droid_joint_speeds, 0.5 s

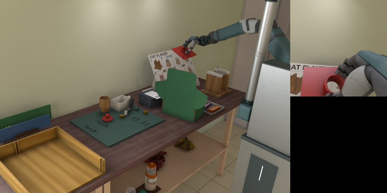R joints -82 40 76 -1 31, 140 782 1147, -24 55 -80, 52 77 37, 41, tips 15 18 124, 21 75 126, 4 74 125. Torso joints 666. Base. Camera -1308 -441 1613, 62 68 -40, 75 -66 5

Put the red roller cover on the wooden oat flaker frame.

[0.00, 0.00, 0.00, 0.00, 0.00, 0.73, 0.000, 0.000, 0.000, 0.000, 0.000, 0.000, 0.000, 0.000, 0.000, 0.000, 0.295, 0.000, 0.012]
